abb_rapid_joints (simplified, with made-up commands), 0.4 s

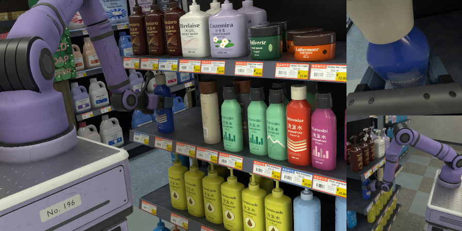R joints -38 61 -11 115 31 -66 6, 857 169 890, 97 0 -26, 0 -100 0, 66. Camera -150 -972 1251, 65 71 -27, 71 -69 -10
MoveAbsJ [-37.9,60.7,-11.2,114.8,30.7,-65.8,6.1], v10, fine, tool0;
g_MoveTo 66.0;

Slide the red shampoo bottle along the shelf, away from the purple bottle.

MoveAbsJ [-37.8,60.9,-11.1,114.7,30.7,-65.8,6.2], v10, fine, tool0;
g_MoveTo 86.0;
